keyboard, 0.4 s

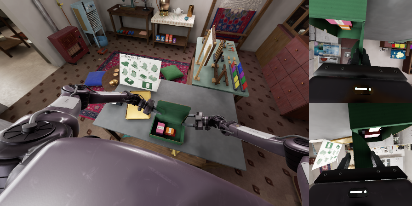R 221 681 314, -88 41 25, -28 -1 -96, 60. L 48 680 375, 88 41 -26, 28 0 96, 8. Base. Head 20 56. Camera 1606, 1 83 56, 100 -1 0

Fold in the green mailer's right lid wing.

R> a9 r1 w9 x40 L> x3
